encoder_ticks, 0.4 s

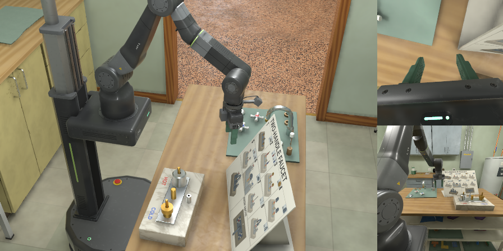R joints 12 41 80 0 59 146, 566 -171 126, -1 0 -100, 39 -92 0, 62. Torso joints 503. Base. Camera 710 -1483 1171, -18 77 -61, 98 22 0
2179,2520,2953,2044,2723,3704,62,503,0,0,2048

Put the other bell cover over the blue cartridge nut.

2104,2630,2767,2048,2797,3777,62,503,0,0,2048
